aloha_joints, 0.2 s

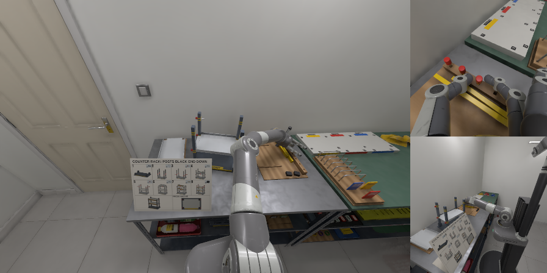R joints 15 80 -59 59 52 21 93, 679 -672 73, 28 -74 -61, -94 -35 0, 24, tips 0 -25 176, 30 122 160, 0 23 178, -30 124 157. Torso joints 786. Base. Camera 23 137 806, 75 -17 -64, -22 -97 0
[0.270, 1.398, -1.038, 1.021, 0.902, 0.367, 1.629, 0.16, 0.000, -0.025, 0.176, 0.030, 0.122, 0.160, 0.000, 0.023, 0.178, -0.030, 0.124, 0.157, 0.786, 0.000, 0.000, 0.000]

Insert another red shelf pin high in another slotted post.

[0.271, 1.401, -1.035, 1.021, 0.904, 0.363, 1.629, 0.16, 0.000, -0.025, 0.176, 0.030, 0.126, 0.156, 0.000, 0.023, 0.178, -0.030, 0.124, 0.157, 0.786, 0.000, 0.000, 0.000]
